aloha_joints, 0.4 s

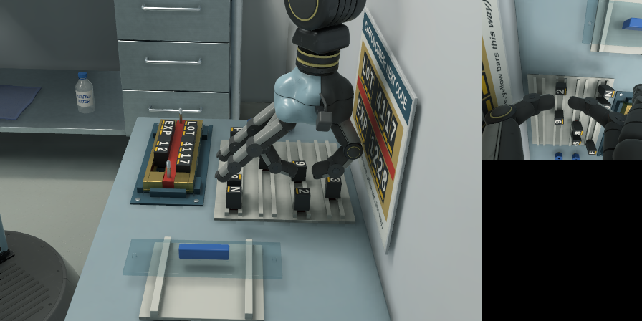R joints -39 73 -51 65 -127 -65 -50, 881 224 76, -1 -3 -100, -77 -64 3, 21, tips 0 -23 158, 30 124 157, 0 21 160, -30 124 157. Torso joints 627. Base. Camera 1296 -446 572, -54 66 -52, 77 64 2
[-0.684, 1.276, -0.886, 1.131, -2.213, -1.140, -0.877, 0.14, 0.000, -0.023, 0.158, 0.030, 0.124, 0.157, 0.000, 0.021, 0.160, -0.030, 0.124, 0.157, 0.627, 0.000, 0.000, 0.000]

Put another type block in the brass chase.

[-0.683, 1.286, -0.880, 1.133, -2.202, -1.119, -0.871, 0.14, 0.000, -0.024, 0.158, 0.030, 0.125, 0.157, 0.000, 0.021, 0.160, -0.030, 0.124, 0.158, 0.627, 0.000, 0.000, 0.000]
